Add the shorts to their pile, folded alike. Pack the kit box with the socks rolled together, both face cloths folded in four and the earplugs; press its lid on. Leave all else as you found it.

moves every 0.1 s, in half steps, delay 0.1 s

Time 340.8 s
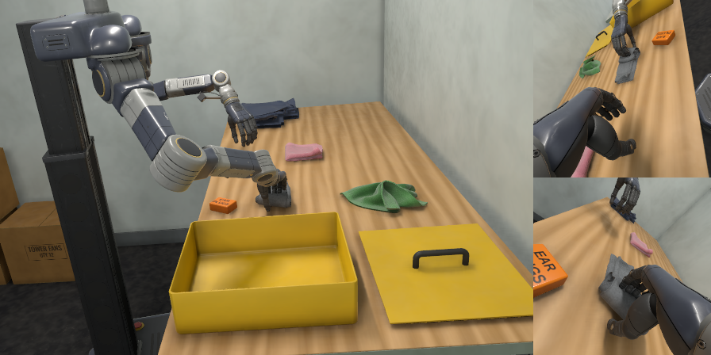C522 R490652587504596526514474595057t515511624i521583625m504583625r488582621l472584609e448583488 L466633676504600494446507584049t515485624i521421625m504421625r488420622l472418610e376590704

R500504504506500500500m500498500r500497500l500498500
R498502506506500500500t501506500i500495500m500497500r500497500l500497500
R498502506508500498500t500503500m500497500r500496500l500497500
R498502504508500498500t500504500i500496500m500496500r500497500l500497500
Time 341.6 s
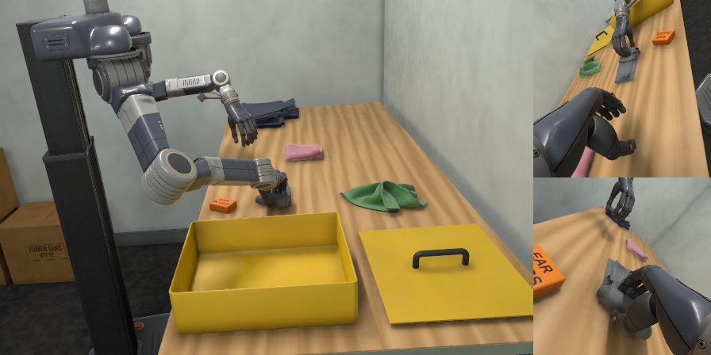C522 R490653590505593535514464592034t515526624i521574625m504577625r488573622l472575609e441591490 L466633676504600494446507584049t515485624i521421625m504421625r488420622l472418610e376590704

R498500504510500499500i500496500r500497500
R498502504510500499500t500503500m500497500r500497500l500498500
R498502502512500497500t500503500i500497499m500498500l500498500
R498500502514500497500t500503500i500497499m500498500r500498500l500497500
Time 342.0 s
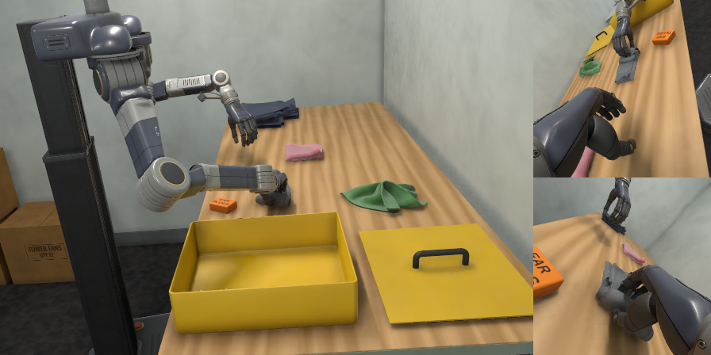C522 R490653591506591542514458590027t515530623i521570625m504573625r488569622l473571609e436596492 L466633676504600494446507584049t515485624i521421625m504421625r488420622l472418610e376590704

R498500502514500497500t500503500i500497500m500498500r500498500
Ri500497500m500498500r500498500l500498500
R500500500504500500500t500503500i500497500m500498500r500498500l500498500
Rt500503500i500497500m500497500r500497500l500498500
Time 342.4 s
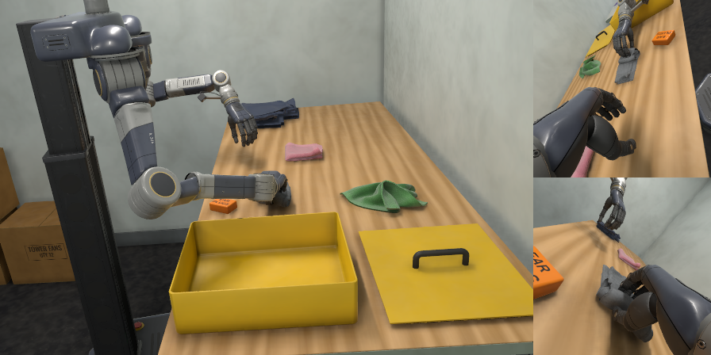C522 R490653592508586550513450585022t515532623i521568625m504570625r488567622l473569609e431601495 L466633676504600494446507584049t515485624i521421625m504421625r488420622l472418610e376590704

Rt500504499i500497499l500498500
Ri500496499m500497500r500497500l500498500
Rt501504499l500498500
hold
Rr500499500l500499500
Ri500497500m500499500r500499500l500499500
hold
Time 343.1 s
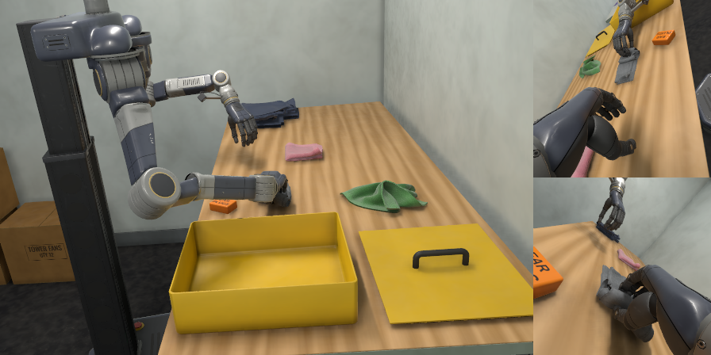C522 R490653592508586550513449585016t515534623i521565625m504566625r488563622l472564609e430602495 L466633676504600494446507584049t515485624i521421625m504421625r488420622l472418610e376590704

Rt500504499m500498499r500499500l500499500
Ri499497499r500498500l500499500
hold
Ri500497499
Rt501504499m500499500
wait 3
R498486504492498500500e529474484
R498472508482498503500e555450473
R499468512480496503500e567440476
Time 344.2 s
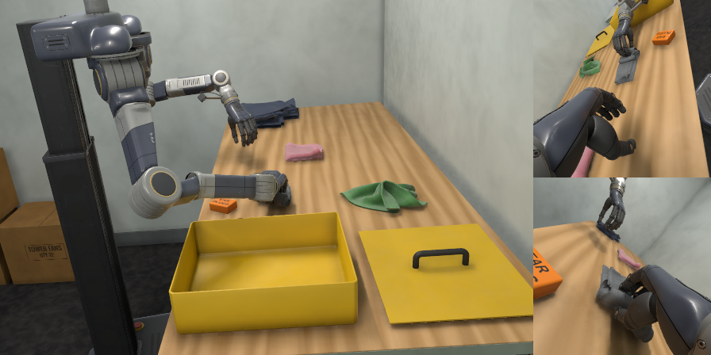C522 R490652592507587548512451586015t515535623i521564625m504565625r488561622l472563609e433600494 L466633676504600494446507584049t515485624i521421625m504421625r488420622l472418610e376590704

R499470514480496503500
R499474514478496503500
R499478516478496501500
R499482520476496501500
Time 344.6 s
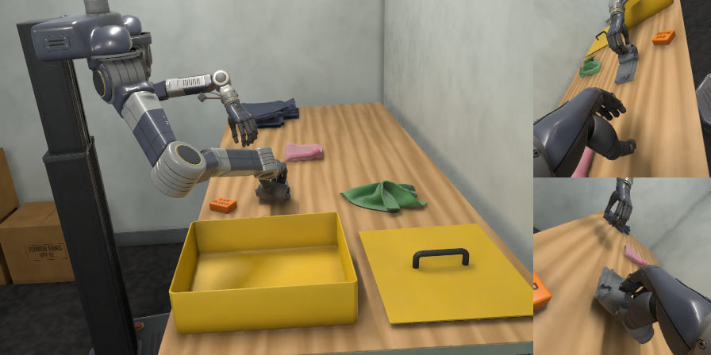C522 R490646594503594534511466594015t515535623i521564625m504565625r488561622l472563609e449585490 L466633676504600494446507584049t515485624i521421625m504421625r488420622l472418610e376590705

R499486522476496501500m500499500
R499488524476496501500
R499488524474496504500e576414562
R500492526474496504500i500497500l500499500
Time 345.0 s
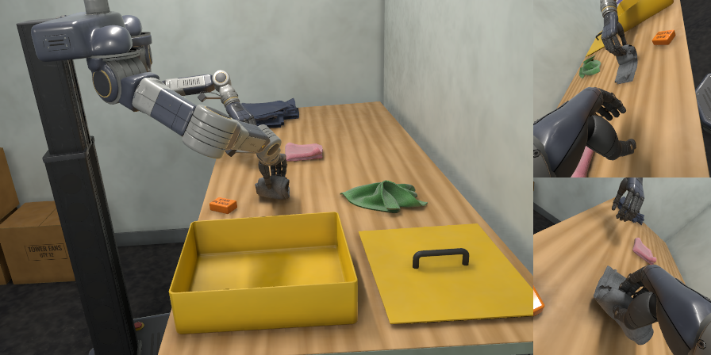C522 R490643599502599516508484598014t515535623i521564625m504565625r488561622l472563609e466567497 L466633676504600494446507584049t515485624i521421625m504421625r488420622l472418610e376590705

R502494526474496502500
R500496526474496502500t501504499
R500500526474496502500m500499500r500499500
R499502524474496500500t500505499
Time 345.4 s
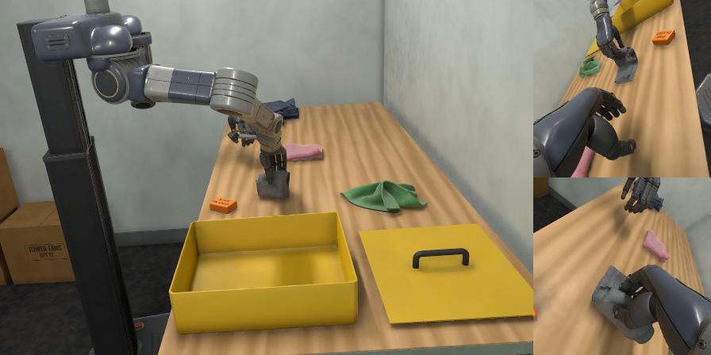C522 R491642604500600495504505600014t515535623i521563625m504565625r488561622l472562609e479553513 L466633676504600494446507584049t515485624i521421625m504421625r488420622l472418610e376590704

R499502524476496499500i499497499
R499502524476496501500m500499500r500499500l500499500e516482571
R497504522476496501500m500498500e512486573
R499506520478496499500t501505499
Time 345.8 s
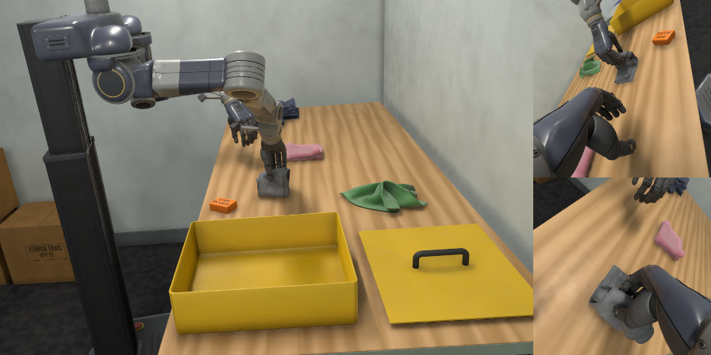C522 R491643609500597476501524597013t515535623i521563625m504564625r488561622l472562609e483547529 L466633676504600494446507584049t515485624i521421625m504421625r488420622l472418610e376590704

R499510518480496499500r500499500
R497514516480496499500i500496499
R497516514482498499500t501506498r500498499l500499500
R498510508490498501500
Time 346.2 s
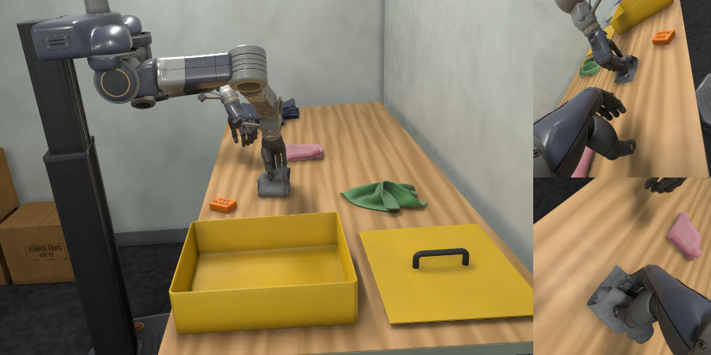C522 R491645613501592460498540592012t515535624i521563625m504563625r488560622l472561609e484547543 L466633676504600494446507584049t515485624i521421625m504421625r488420622l472418610e376590704

hold
Rr500499500
Rm500499499
hold
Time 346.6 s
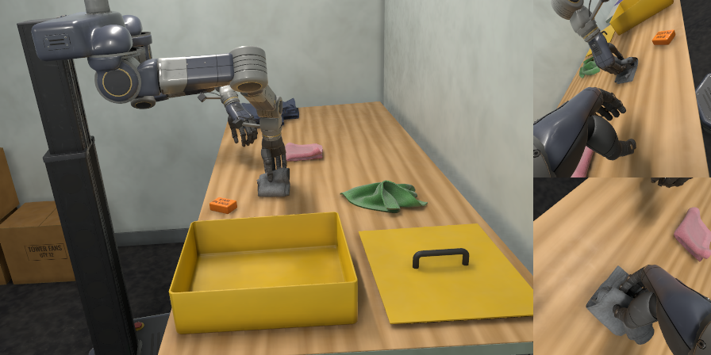C522 R491646614501590456498544590012t515536623i521562625m504563625r487559621l472560609e484548547 L466633676504600494446507584049t515485624i521421625m504421625r488420622l472418610e376590704

hold
hold
hold
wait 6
R498498500508500500500
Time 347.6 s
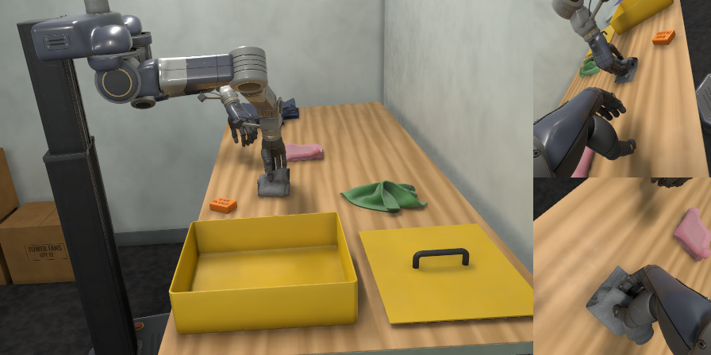C522 R491646614501590456498544590012t515536623i521562625m504563624r487559622l472560609e484548547 L466633676504600494446507584049t515485624i521421625m504421625r488420622l472418610e376590704

R498496502516500499500
R498496500520500499500
R500496500520500501500m500499500e500508466
R498496502520500501500t500503499i500498499r500501500l500501500
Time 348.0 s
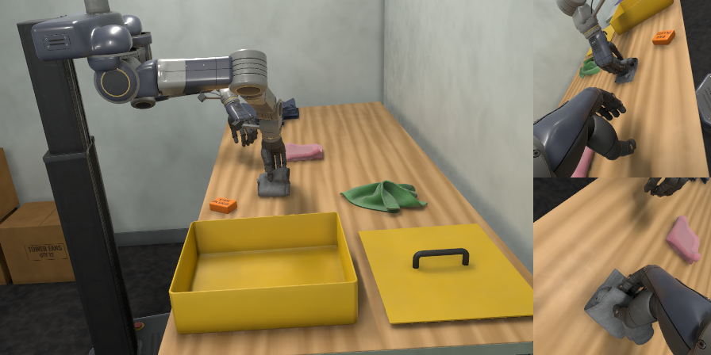C522 R491646615501594467498533594012t515536623i521562625m504563624r487559622l472560609e484549542 L466633676504600494446507584049t515485624i521421625m504421625r488420622l472418610e376590704

R498496502520500501500t500496500i500502500m500502500r500506500l500506500
R498496502522500501500t500492501i500504501m500504501r500508500l500509500
R498496500522500499500t500491501i500504501m500504501r500507500l500508500
R498496500520500499500t500490500i500506500m500505500r500507500l500507500
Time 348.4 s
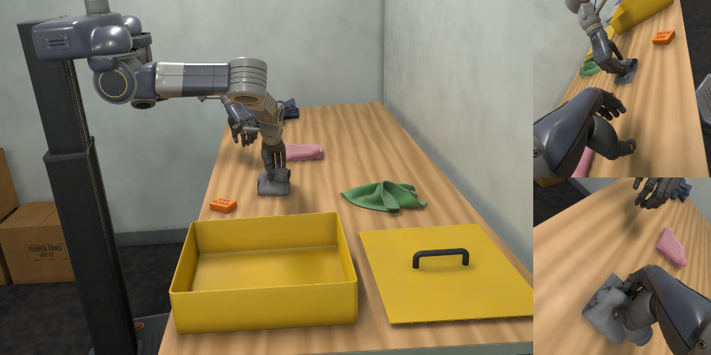C522 R491646616500598482497518598021t515530624i521566625m504566625r487565622l472567609e484552534 L466633676504600494446507584049t515485624i521421625m504421625r488420622l472418610e376590705

R498496502520500501500t500495500i500503500m500503500r500504500l500503500
R498498504518500501500t500494500i500506500m500506500r500506500l500506500
R498498504514500501500t500497500i500504500l500504500
R498496506514500501500t500494500i500507500m500507500r500507500l500507500
